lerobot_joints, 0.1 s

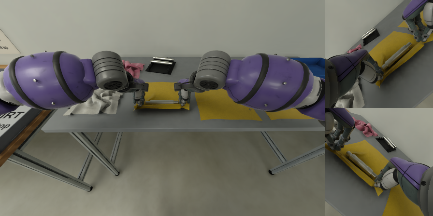R joints 110 42 -80 116 50 -78 64, 543 -84 908, 1 0 -100, 98 18 1, 0, tips 15 40 125, 21 50 126, 6 48 126, -12 47 122. L joints 114 44 -85 116 52 -75 66, 542 90 907, 1 0 -100, -99 17 -1, 0, tips 15 -40 124, 21 -49 125, 8 -49 125, -12 -47 122. Torso joints 358. Base. Head 0 46. Camera 187 0 1238, 70 0 -72, 0 -100 0
{"right_j1.pos": 110.1, "right_j2.pos": 42.4, "right_j3.pos": -79.9, "right_j4.pos": 115.5, "right_j5.pos": 50.0, "right_j6.pos": -77.9, "right_j7.pos": 63.6, "right_grip.pos": 0, "right_thumb_x.pos": 15.4, "right_thumb_y.pos": 40.2, "right_thumb_z.pos": 124.6, "right_index_x.pos": 20.8, "right_index_y.pos": 50.0, "right_index_z.pos": 125.5, "right_middle_x.pos": 5.7, "right_middle_y.pos": 48.2, "right_middle_z.pos": 126.0, "right_ring_x.pos": -12.5, "right_ring_y.pos": 46.9, "right_ring_z.pos": 122.0, "left_j1.pos": 114.3, "left_j2.pos": 43.8, "left_j3.pos": -85.1, "left_j4.pos": 115.9, "left_j5.pos": 51.5, "left_j6.pos": -75.2, "left_j7.pos": 65.8, "left_grip.pos": 0, "left_thumb_x.pos": 15.0, "left_thumb_y.pos": -39.5, "left_thumb_z.pos": 123.8, "left_index_x.pos": 21.5, "left_index_y.pos": -48.6, "left_index_z.pos": 125.1, "left_middle_x.pos": 7.8, "left_middle_y.pos": -49.0, "left_middle_z.pos": 124.8, "left_ring_x.pos": -12.3, "left_ring_y.pos": -47.3, "left_ring_z.pos": 121.9, "t1.pos": 357.8, "forward.pos": 0.0, "left.pos": 0.0, "turn_left.pos": 0.0, "pan.pos": 0.0, "tilt.pos": 45.9}

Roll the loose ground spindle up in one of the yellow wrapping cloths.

{"right_j1.pos": 110.8, "right_j2.pos": 41.4, "right_j3.pos": -79.4, "right_j4.pos": 112.7, "right_j5.pos": 51.4, "right_j6.pos": -77.5, "right_j7.pos": 61.7, "right_grip.pos": 0, "right_thumb_x.pos": 19.9, "right_thumb_y.pos": 75.4, "right_thumb_z.pos": 105.1, "right_index_x.pos": 19.0, "right_index_y.pos": 27.9, "right_index_z.pos": 114.7, "right_middle_x.pos": 4.8, "right_middle_y.pos": 36.9, "right_middle_z.pos": 119.4, "right_ring_x.pos": -12.5, "right_ring_y.pos": 46.8, "right_ring_z.pos": 122.0, "left_j1.pos": 116.0, "left_j2.pos": 43.0, "left_j3.pos": -85.7, "left_j4.pos": 112.9, "left_j5.pos": 53.5, "left_j6.pos": -73.9, "left_j7.pos": 64.0, "left_grip.pos": 1, "left_thumb_x.pos": 20.0, "left_thumb_y.pos": -71.7, "left_thumb_z.pos": 106.6, "left_index_x.pos": 18.5, "left_index_y.pos": -28.2, "left_index_z.pos": 114.2, "left_middle_x.pos": 5.3, "left_middle_y.pos": -39.6, "left_middle_z.pos": 119.4, "left_ring_x.pos": -12.3, "left_ring_y.pos": -47.2, "left_ring_z.pos": 121.9, "t1.pos": 358.3, "forward.pos": 0.0, "left.pos": 0.0, "turn_left.pos": 0.0, "pan.pos": 0.0, "tilt.pos": 45.7}
